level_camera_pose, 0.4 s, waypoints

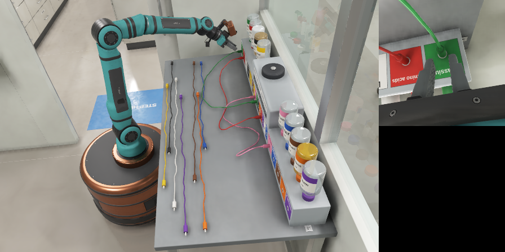R 153 948 1669, 73 68 4, -6 0 100, 22. Camera 1031, -8 68 73, 99 11 0
R538737667573568504494500600022

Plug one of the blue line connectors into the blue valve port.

R507721662564568535452500587022
